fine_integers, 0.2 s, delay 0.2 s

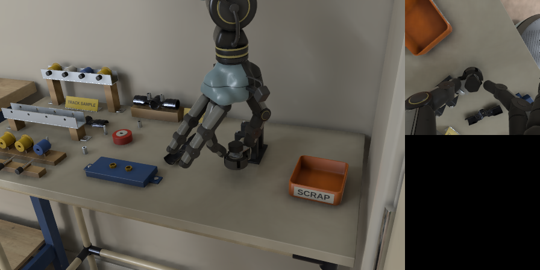R 700 2 88, 0 -1 -100, -99 13 0, 44, tips 0 -35 176, 30 125 157, 0 32 178, -30 125 157. Camera 272 -558 500, 46 74 -49, 83 -56 -6
70003,158,8783,20734,-23563,123,4376,0,-3482,17563,3034,12484,15676,0,3224,17809,-3034,12480,15680

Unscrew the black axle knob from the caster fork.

70014,111,8902,20746,-23577,144,3503,0,-2982,17563,3034,12438,15717,0,2624,17809,-3034,12434,15720
